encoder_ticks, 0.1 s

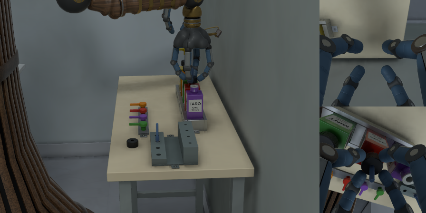R joints -4 18 -22 75 6 -91 135, 637 -43 162, 1 0 -100, -34 -94 0, 38, tips 0 -30 179, 28 0 178, 0 28 178, -30 0 178. L joints 26 15 -10 90 3 -105 -61, 618 413 247, -1 0 -100, -70 71 0, 50, tips 0 35 178, 35 0 178, 0 -35 178, -35 1 178. Torso joints 713. Base. Camera 458 -1734 656, 3 94 -34, 100 -4 -1
2003,2253,1801,2899,2120,1013,3580,38,0,-30,179,28,0,178,0,28,178,-30,0,178,2341,2215,1935,3075,2078,855,1358,50,0,35,178,35,0,178,0,-35,178,-35,1,178,713,0,0,2048

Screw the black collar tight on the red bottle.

2045,2257,1742,2904,2140,1010,3362,44,0,-33,179,31,0,179,0,32,179,-31,0,178,2341,2215,1935,3074,2078,856,1358,50,0,35,179,36,0,178,0,-35,178,-35,0,178,713,0,0,2048
